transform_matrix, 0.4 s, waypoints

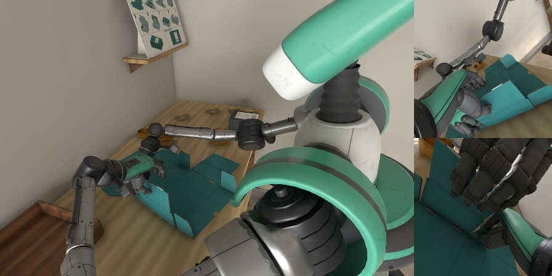R 565 107 48, 0 12 -99, 2 99 12, 0, tips 15 38 124, 19 50 125, 4 50 124, -13 49 122, -29 49 109. L 477 107 136, -1 -35 -93, 4 93 -35, 47, tips 15 -16 124, 21 -78 125, 4 -78 125, -13 -79 121, -27 -81 109. Base. Camera 37 463 628, 48 -70 -52, -83 -56 -1
right matrix: -1.000 0.018 0.002 0.565 0.018 0.992 0.122 0.107 0.000 0.122 -0.993 0.048; gripper: 0.000; thumb: 0.015 0.038 0.124; index: 0.019 0.050 0.125; middle: 0.004 0.050 0.124; ring: -0.013 0.049 0.122; little: -0.029 0.049 0.109
left matrix: -0.999 0.041 -0.015 0.477 0.043 0.934 -0.354 0.107 -0.001 -0.355 -0.935 0.136; gripper: 0.047; thumb: 0.015 -0.016 0.124; index: 0.021 -0.078 0.125; middle: 0.004 -0.078 0.125; ring: -0.013 -0.079 0.121; little: -0.027 -0.081 0.109
base: 0.000 0.000 0.000

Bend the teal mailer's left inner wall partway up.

right matrix: -1.000 0.027 0.003 0.566 0.027 0.992 0.121 0.106 0.000 0.121 -0.993 0.045; thumb: 0.015 0.039 0.124; index: 0.019 0.049 0.125; middle: 0.004 0.049 0.124; ring: -0.013 0.048 0.122; little: -0.029 0.048 0.109
left matrix: -0.999 0.041 -0.013 0.478 0.043 0.940 -0.339 0.129 -0.002 -0.339 -0.941 0.148; gripper: 0.041; thumb: 0.014 -0.016 0.124; index: 0.021 -0.073 0.125; middle: 0.004 -0.073 0.125; ring: -0.013 -0.074 0.121; little: -0.027 -0.076 0.109
